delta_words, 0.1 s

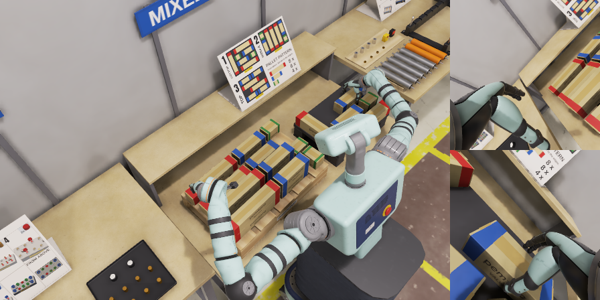R 518 1510 1455, -1 100 -1, -65 0 76, 69, tips 13 0 104, 19 82 106, 3 81 106. L -181 1179 686, 0 100 0, 67 0 -74, 81, tips 13 10 103, 18 -89 104, 3 -90 105. Base. Camera 1674, -7 80 60, 100 9 0

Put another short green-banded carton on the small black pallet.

R left 15 up 23 near 6 open 1t500500500i499499499m500499499 L right 0
